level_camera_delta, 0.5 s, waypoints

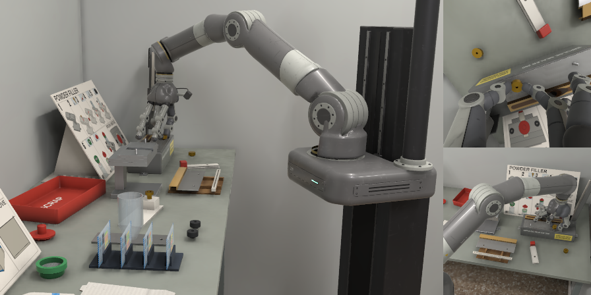R -195 395 1961, -2 100 -5, -43 -6 -90, 18, tips 0 -22 175, 30 106 170, 0 19 177, -30 107 170. Base. Camera 493, 0 22 98, 100 -2 0

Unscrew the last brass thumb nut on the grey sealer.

R500498500500468500506t500496499i500502499m500503500r500502498 B500500500
